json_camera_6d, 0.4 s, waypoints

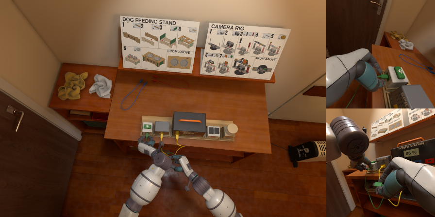R 40 342 1367, -79 -2 61, 2 -100 0, 4, tips 23 39 153, 24 73 155, 9 56 79. L -108 196 1396, 5 -43 90, 99 -6 -8, 10, tips 20 -38 152, 24 -82 154, 9 -55 82. Base. Camera 2181, 1 -38 -93
{"right": {"position": [0.040, 0.342, 1.367], "rotation": [-0.611, -0.014, -0.792, 0.021, -1.000, 0.002], "gripper": 0.004, "thumb": [0.023, 0.039, 0.153], "index": [0.024, 0.073, 0.155], "middle": [0.009, 0.056, 0.079]}, "left": {"position": [-0.108, 0.196, 1.396], "rotation": [-0.091, -0.901, -0.425, 0.995, -0.061, -0.084], "gripper": 0.010, "thumb": [0.020, -0.038, 0.152], "index": [0.024, -0.082, 0.154], "middle": [0.009, -0.055, 0.082]}, "base": [0.000, 0.000, 0.000]}

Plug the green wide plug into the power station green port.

{"right": {"position": [0.059, 0.326, 1.360], "rotation": [-0.653, -0.261, -0.711, 0.318, -0.946, 0.054], "gripper": 0.000, "thumb": [0.025, 0.050, 0.150], "index": [0.026, 0.061, 0.151], "middle": [0.009, 0.055, 0.080]}, "left": {"position": [-0.110, 0.207, 1.353], "rotation": [-0.088, -0.902, -0.422, 0.995, -0.057, -0.084], "gripper": 0.014, "thumb": [0.021, -0.034, 0.153], "index": [0.023, -0.083, 0.155], "middle": [0.009, -0.054, 0.091]}, "base": [0.000, 0.000, 0.000]}
